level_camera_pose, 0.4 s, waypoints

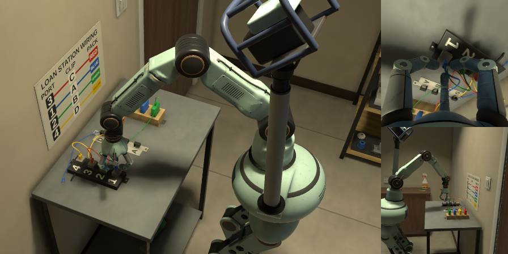R -196 1369 1163, 1 100 0, -93 1 37, 23, tips 0 -19 132, 17 10 132, -17 10 133. Base. Camera 1435, 4 70 71, 100 -5 0
R451842541501600500407501537023t500500500i500500500m500500500 B500500500

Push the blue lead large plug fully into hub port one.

R451842541501600500407501537009t500508500i494495500m507496500
